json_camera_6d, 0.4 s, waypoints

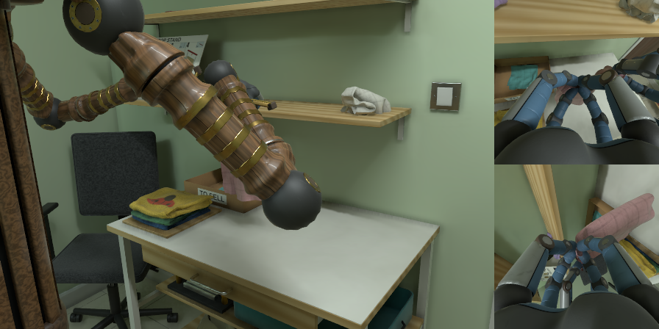R 0 -149 1303, 23 24 94, -86 50 9, 7, tips 0 -12 174, 13 1 174, 1 15 176, -11 -1 173. L -72 -143 1362, 78 33 53, 60 -65 -48, 4, tips 0 13 174, 11 4 173, -2 -10 173, -14 2 175. Base. Camera 617, -4 -96 -28
{"right": {"position": [0.000, -0.149, 1.303], "rotation": [0.456, 0.830, -0.321, -0.859, 0.505, 0.086], "gripper": 0.007, "thumb": [0.000, -0.012, 0.174], "index": [0.013, 0.001, 0.174], "middle": [0.001, 0.015, 0.176], "ring": [-0.011, -0.001, 0.173]}, "left": {"position": [-0.072, -0.143, 1.362], "rotation": [-0.185, -0.686, 0.703, 0.596, -0.647, -0.475], "gripper": 0.004, "thumb": [0.000, 0.013, 0.174], "index": [0.011, 0.004, 0.173], "middle": [-0.002, -0.010, 0.173], "ring": [-0.014, 0.002, 0.175]}, "base": [0.000, 0.000, 0.000]}

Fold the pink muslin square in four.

{"right": {"position": [-0.009, -0.152, 1.309], "rotation": [0.448, 0.837, -0.314, -0.865, 0.495, 0.087], "gripper": 0.000, "thumb": [0.000, 0.000, 0.165], "index": [-0.011, 0.000, 0.158], "middle": [0.000, -0.011, 0.157], "ring": [0.010, 0.000, 0.159]}, "left": {"position": [-0.084, -0.144, 1.373], "rotation": [-0.188, -0.687, 0.702, 0.602, -0.645, -0.470], "gripper": 0.000, "thumb": [0.000, -0.001, 0.165], "index": [-0.010, 0.000, 0.158], "middle": [0.000, 0.010, 0.158], "ring": [0.011, 0.000, 0.158]}, "base": [0.000, 0.000, 0.000]}
